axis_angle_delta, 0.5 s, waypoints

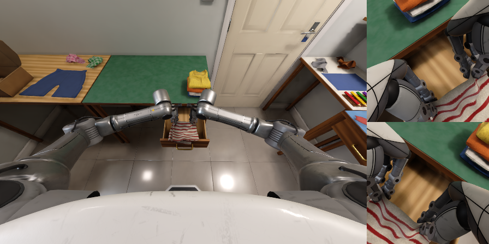R 569 -56 805, -38 14 -91, 92 14 -36, 0, tips 18 45 134, 27 56 136, 6 59 132, -11 51 132. L 569 50 805, -38 -13 -92, -92 14 37, 0, tips 17 -39 134, 25 -53 135, 8 -57 134, -11 -51 131. Base. Head 0 56. Camera 127 0 1459, 55 0 -83, 0 -100 0

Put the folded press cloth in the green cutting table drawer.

right position: 5.0 -0.5 -5.6; rotation: -0.02 -1.00 -0.07 6.4; thumb: 0.4 3.4 -1.8; index: -0.9 -2.6 -1.2; middle: 0.0 -0.4 -0.2; ring: 0.0 0.0 0.0
left position: 5.0 -0.5 -5.4; rotation: -0.04 -1.00 -0.01 6.4; thumb: 0.5 -3.8 -1.8; index: -0.7 2.2 -1.1; middle: -0.2 1.0 -0.5; ring: 0.0 -0.1 0.1
base: 0.0 0.0 0.0
